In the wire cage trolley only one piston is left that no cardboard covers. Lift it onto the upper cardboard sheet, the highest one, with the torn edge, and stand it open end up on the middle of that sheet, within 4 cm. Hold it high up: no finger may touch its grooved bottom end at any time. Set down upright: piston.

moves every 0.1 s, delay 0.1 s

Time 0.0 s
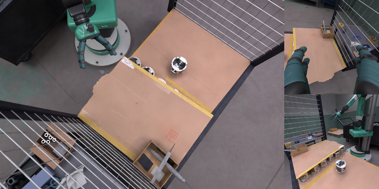C579 R450684324530553421420469449126t518426647i518574647m482574647r482426647e408612435

hold
R503503500500499500500
R509509501501496500500
R516515502502493500500
R522520502503490500500
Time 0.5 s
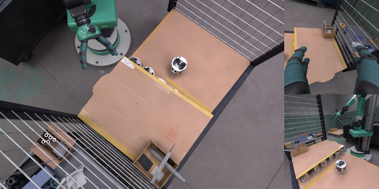C579 R451686324532554422421469447126t518426647i518574647m482574647r482426647e408612433

R526523503504488499500
R532529505504486499500
R537534507504485499500
R540538507505484500500
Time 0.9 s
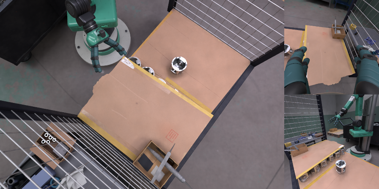C579 R464697326545557432432473432126t518426647i518574647m482574647r482426647e412611424

R540539508505483500500
R540539509505483499500
R539539510505483499500
R539539510505483499500
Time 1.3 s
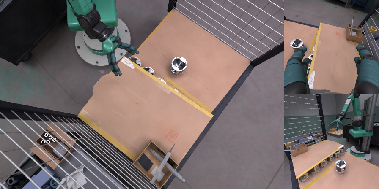C579 R480712330559561448449478417126t518426647i518574647m482574647r482426647e420613406

R538538510504484499500
R539539510505484499500
R539539511505483499500
R538538511505483499500
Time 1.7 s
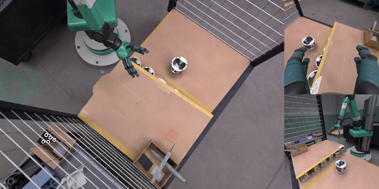C579 R494726335568563464466483407126t518426647i518574647m482574647r482426647e433620389

R537539512504484500500
R538539512504484500500
R539539512505483499500
R538539511505483499500
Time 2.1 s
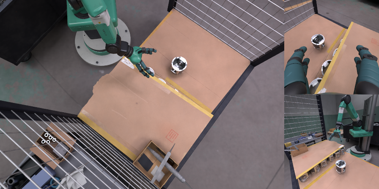C579 R512744341575565487491490401126t518426647i518574647m482574647r482426647e446631374

R537539511505484499500
R538539511505484499500
R538539511504485500500
R536536510503487500500
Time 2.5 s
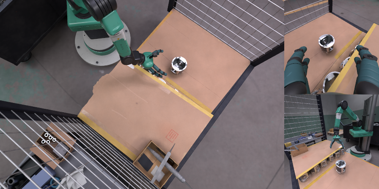C579 R525757345576564506511496401126t518426647i518574647m482574647r482426647e459647364

R531532509502491499500
R523523506
R515515504501499500500
R508507502
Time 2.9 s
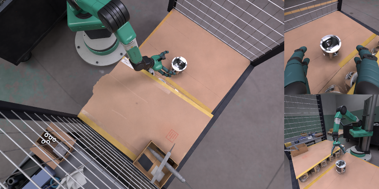C579 R538771350575564519525500403126t518426647i518574647m482574647r482426647e470661360

R504504501
hold
hold
hold
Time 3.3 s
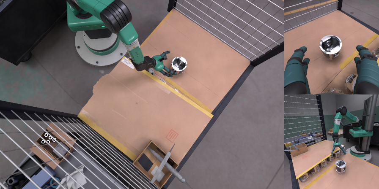C579 R540772350574564519525500403126t518426647i518574647m482574647r482426647e472663361

R504505501
R509512503
R517521507
R523526508
R526530509
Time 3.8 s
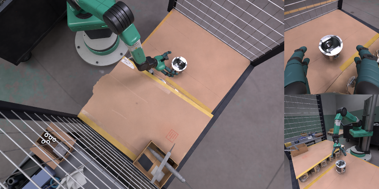C579 R543777352575564519525500403126t518426647i518574647m482574647r482426647e475667361

R525530509
R523526508
R519521505t500504500i500496500m500496500r500504500
R514515503t500509503i500487504m500487504r500513504
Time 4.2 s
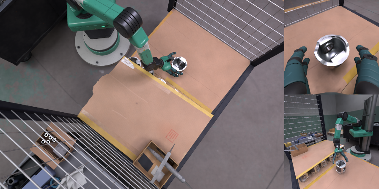C579 R553788355574564519525501403126t518426647i518574647m482574647r482426647e483679363

R509511502t500503500i500497500m500497500r500503500
R505505501t500509502i500486503m500486503r500514503
Rt500497498i500504498m500504498r500496498
Rt500506502i500490502m500490502r500510502
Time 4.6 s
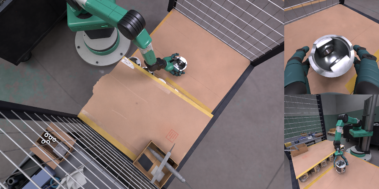C579 R558793356574564519525500403118t518432648i518566648m482566648r482434649e486684364

Rt500501498i500503497m500503497r500497497
Rt500503499
Rt500502498i500503497m500503497r500497497
Rt500504499i500498499m500498499r500502499
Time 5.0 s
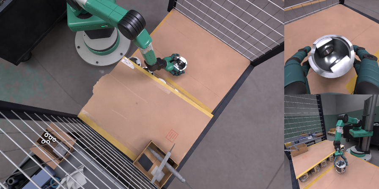C579 R558793356574564519525500403109t518437647i518562648m482562648r482438648e486684364

Rt500504500i500495500m500495500r500505500
Rt500504500i500495500m500495500r500505500
Ri500495500m500495500r500505500
Ri500495500m500495500r500505500
Rt500502500i500495500m500499500r500505500
Rt500504501i500490501m500490501r500510501
Rt500520501i500468499m500467499r500533499
Rt500535497i500447491m500446491r500553491
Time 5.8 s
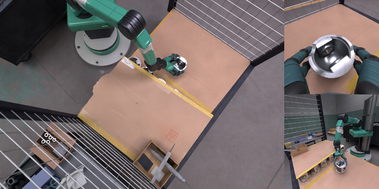C579 R558793356575564519525500403096t518444647i518556646m482556647r482444646e486684364

Rt500540494i500442486m500441486r500559486
Rt500539495i500442486
hold
Rm500441486
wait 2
R500492500
R500483500
R500467499
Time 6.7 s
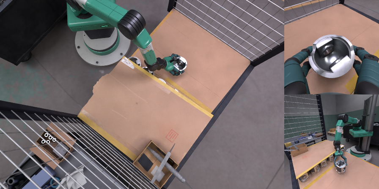C579 R558793356574565519525500403093t519446647i518555647m482555647r482446647e486684364

R499454496
R496441493
R493439491
R489441486
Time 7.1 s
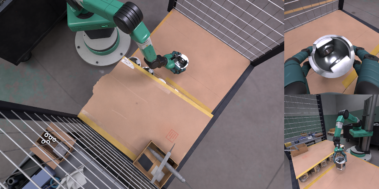C579 R557778355574564519524500403093t518446647i518555647m482555647r482446647e482671366

R486449481
R485463479
R488475483
R492488490
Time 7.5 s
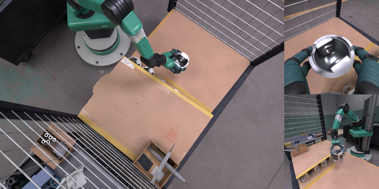C579 R552758349574564519525500403093t518446647i518555647m482555647r482446647e473657367

R497493496
hold
hold
hold
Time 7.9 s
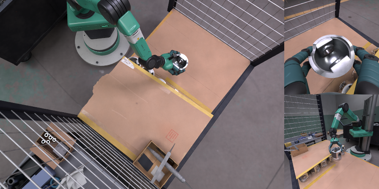C579 R551756346574564519525501403093t518446647i518555647m482555647r482446647e471656366

hold
R494496494500502499500
R488495486500505499500
R480493475499509500500
R474493467499512500500
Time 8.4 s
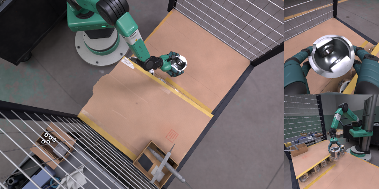C579 R548756342576564516520500402093t518446647i518555647m482555647r482446647e470655365

R469494460500514500500
R467496457500515500500
R466496457500515500500
R465497456500515500500
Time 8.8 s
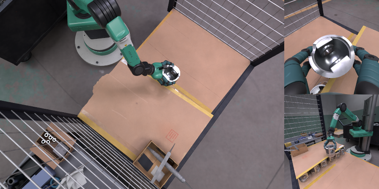C579 R536755326577564501501500400093t518446647i518555647m482555647r482446647e462653361

R466497456500514500500
R466498456499514500500
R466497456499515500500
R466497457500515500500
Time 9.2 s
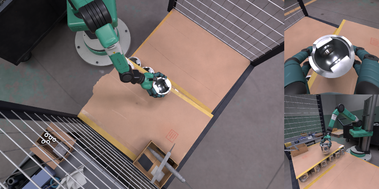C579 R523755307576564485481500402093t518446647i518555647m482555647r482446647e454653355

R466497456500515500500
R467497457499514500500
R467497457499515500500
R467497457499515500500
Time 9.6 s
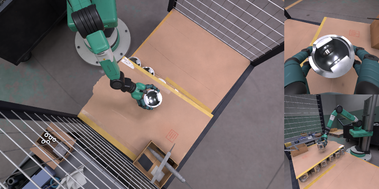C579 R510756289571564470462500408093t518446647i518555647m482555647r482446647e447654350

R469501461500515500500
R473506465500514500500
R481513476500511500500
R489517486499508500500
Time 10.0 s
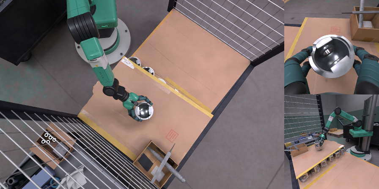C579 R499757275564564459446500416093t518446647i518555647m482555647r482446647e442658345

R496515496
R499509500
R500503501
hold
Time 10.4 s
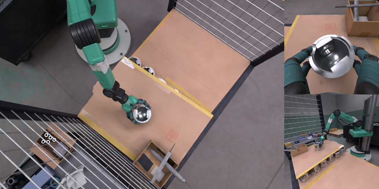C579 R496765271561564454440499420093t518446647i518555647m482555647r482446647e442663342

R499498501
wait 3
R500501501t500520500i500469498m500468498r500531498
Rt499500500i500500501m500500501r500500501
Rt500498500i500502500m500502500r500498500
